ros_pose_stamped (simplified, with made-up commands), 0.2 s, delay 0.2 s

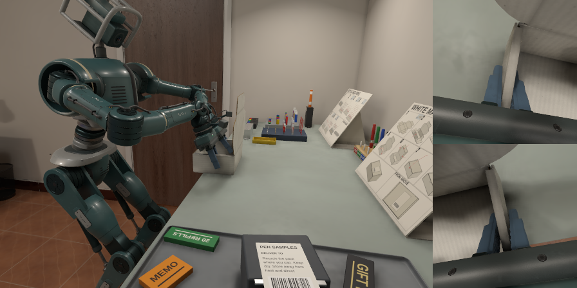R 505 -71 838, 39 -2 -92, 0 -100 2, 14. L 515 155 829, 60 1 -80, -1 -100 -2, 9. Base. Camera 699 -957 1165, -21 94 -27, 98 22 1
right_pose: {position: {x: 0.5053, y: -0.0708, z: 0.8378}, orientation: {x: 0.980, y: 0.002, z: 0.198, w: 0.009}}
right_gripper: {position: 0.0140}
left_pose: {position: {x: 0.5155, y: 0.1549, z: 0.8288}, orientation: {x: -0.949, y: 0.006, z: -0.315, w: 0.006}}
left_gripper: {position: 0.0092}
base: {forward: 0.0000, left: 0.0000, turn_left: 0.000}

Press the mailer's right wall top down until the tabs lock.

right_pose: {position: {x: 0.5213, y: -0.0700, z: 0.8363}, orientation: {x: 0.949, y: 0.007, z: 0.315, w: 0.017}}
right_gripper: {position: 0.0000}
left_pose: {position: {x: 0.5155, y: 0.1549, z: 0.8292}, orientation: {x: -0.949, y: 0.007, z: -0.315, w: 0.007}}
left_gripper: {position: 0.0000}
